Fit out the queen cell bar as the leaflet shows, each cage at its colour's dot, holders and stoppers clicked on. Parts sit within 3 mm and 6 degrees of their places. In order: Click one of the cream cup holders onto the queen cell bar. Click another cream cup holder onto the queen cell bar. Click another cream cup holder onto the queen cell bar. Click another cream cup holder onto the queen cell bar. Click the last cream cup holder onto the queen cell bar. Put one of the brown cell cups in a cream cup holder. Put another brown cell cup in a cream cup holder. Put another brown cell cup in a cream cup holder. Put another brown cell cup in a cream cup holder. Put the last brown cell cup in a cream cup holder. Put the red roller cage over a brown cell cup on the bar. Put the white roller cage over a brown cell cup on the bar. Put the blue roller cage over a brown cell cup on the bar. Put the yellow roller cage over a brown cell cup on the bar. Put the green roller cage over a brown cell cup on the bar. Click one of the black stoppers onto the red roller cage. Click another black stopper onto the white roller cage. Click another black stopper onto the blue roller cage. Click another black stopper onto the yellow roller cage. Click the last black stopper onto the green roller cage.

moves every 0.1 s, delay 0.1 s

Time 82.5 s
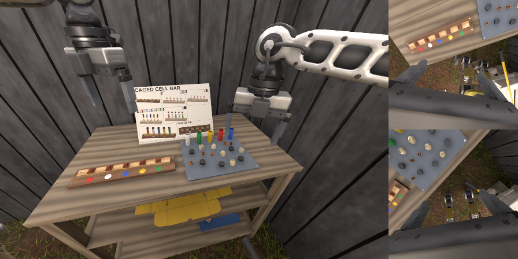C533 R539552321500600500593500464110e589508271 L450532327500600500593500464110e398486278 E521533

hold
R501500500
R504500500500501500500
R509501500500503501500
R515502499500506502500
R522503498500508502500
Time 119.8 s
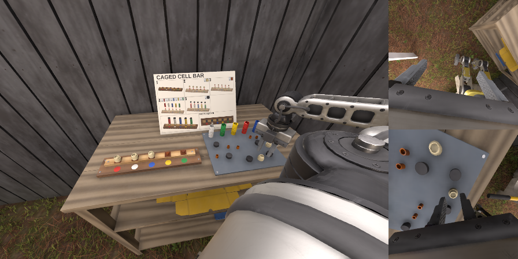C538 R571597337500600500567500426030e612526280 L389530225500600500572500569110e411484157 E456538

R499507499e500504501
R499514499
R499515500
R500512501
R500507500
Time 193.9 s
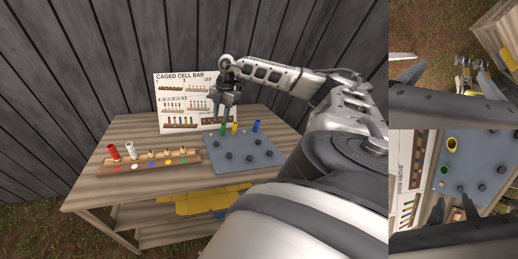C538 R532575366499600500567500425037e589529323 L389529225500600500572500569110e411484157 E456538

R551509518
R551510518
R551510518
R551510518
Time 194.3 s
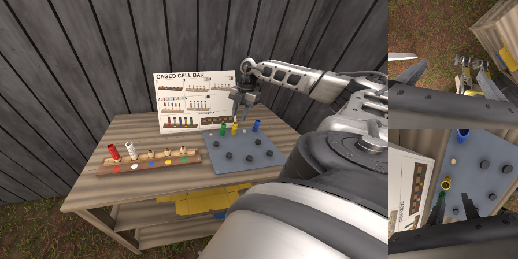C538 R551578373499600500567500425037e596529316 L389529225500600500572500569110e411484157 E456538

R548511517
R543510515
R534509512
R524507509
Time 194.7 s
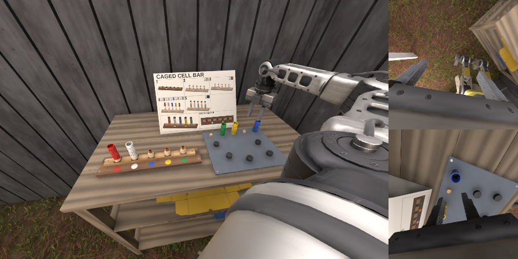C538 R575583381499600500567500425037e598528313 L389529225500600500572500569110e411484157 E456538

R514504506
hold
R501500500
hold
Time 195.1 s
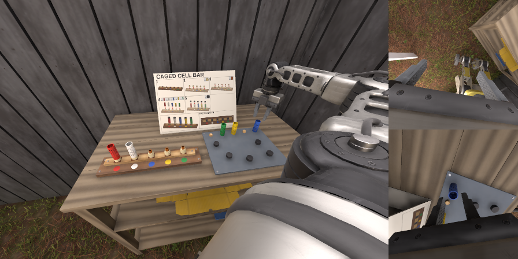C538 R582585383499600500567500425037e598528313 L389529225500600500572500569110e411484157 E456538

hold
R500512500
R500523500
R499523500
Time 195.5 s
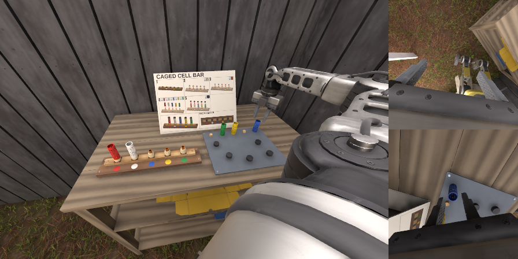C538 R582589383500600500567500425037e598528313 L389529225500600500572500569110e411484157 E456538

R499517500
R500511500
R500506500
hold
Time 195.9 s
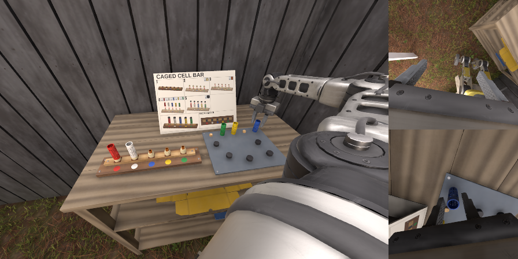C538 R582595383500600500567500425037e598528314 L389529225500600500572500569110e411484157 E456538

hold
R500500500500500500484
hold
hold
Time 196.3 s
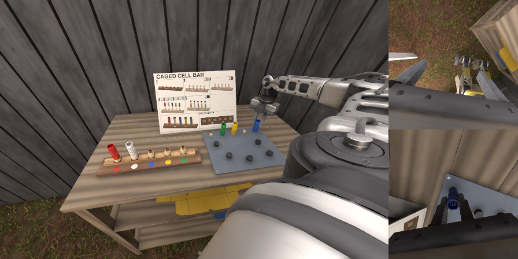C538 R582596383500600500567500425023e598528314 L389529225500600500572500569110e411484157 E456538

hold
R500500500500500500497
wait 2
R497489498
R492480495
R479479487
R465484480
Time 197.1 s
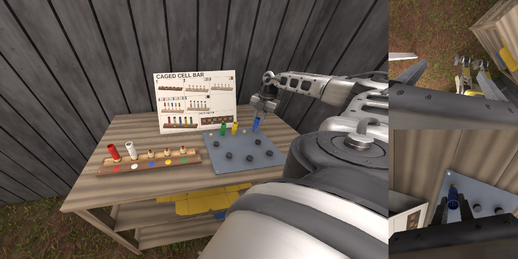C538 R579590382500600500566500425023e598528313 L389529225500600500572500569110e411484157 E456538

R456487476500501500500
R453489475500502500500
R451491475500503500500
R450493476499503500500
